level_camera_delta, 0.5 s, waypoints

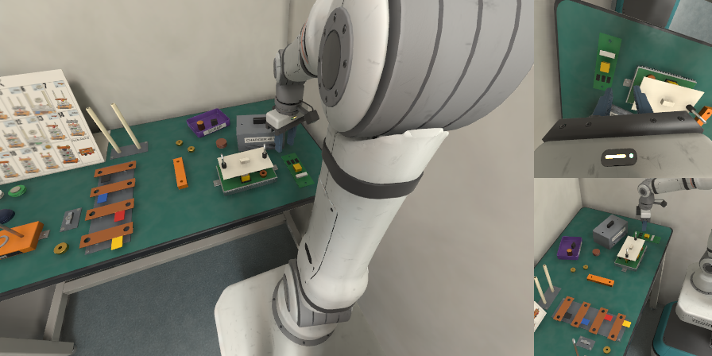R 53 430 493, -1 100 0, -77 0 -64, 37. Camera 555, 0 77 64, 100 0 0

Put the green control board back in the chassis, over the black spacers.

R551579511500540499500
